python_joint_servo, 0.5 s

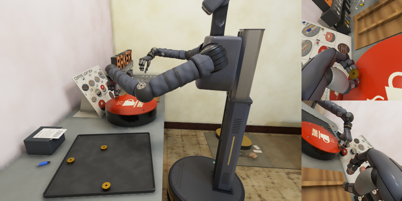R joints 52 65 -47 84 131 -66 -69, 549 -302 209, 15 41 -90, 30 85 44, 35, tips 15 22 125, 24 71 126, 6 72 125, -10 40 66, -21 39 60. L joints 61 22 -56 72 75 -65 -25, 633 45 107, -1 -5 -100, -47 88 -4, 18, tips 16 -30 124, 24 -65 125, 6 -62 124, -10 -43 56, -22 -41 51. Torso joints 651. Base. Camera 134 1036 504, 24 -90 -37, -97 -26 0
right.servo_j([0.916, 1.142, -0.819, 1.459, 2.285, -1.150, -1.198])
right.gripper.move(0.035)
right.move_thumb(0.015, 0.022, 0.125)
right.move_index(0.024, 0.071, 0.126)
right.move_middle(0.006, 0.072, 0.125)
right.move_ring(-0.010, 0.040, 0.066)
right.move_little(-0.021, 0.039, 0.060)
left.servo_j([1.065, 0.384, -0.976, 1.252, 1.309, -1.135, -0.444])
left.gripper.move(0.018)
left.move_thumb(0.016, -0.030, 0.124)
left.move_index(0.024, -0.065, 0.125)
left.move_middle(0.006, -0.062, 0.124)
left.move_ring(-0.010, -0.043, 0.056)
left.move_little(-0.022, -0.041, 0.051)
torso.move(0.651)
base.move(0.000, 0.000, 0.000)

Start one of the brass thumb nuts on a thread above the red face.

left.servo_j([1.065, 0.375, -0.972, 1.226, 1.339, -1.142, -0.509])
left.gripper.move(0.004)
left.move_thumb(0.014, -0.035, 0.123)
left.move_index(0.024, -0.062, 0.124)
left.move_middle(0.006, -0.061, 0.124)
left.move_little(-0.021, -0.041, 0.052)
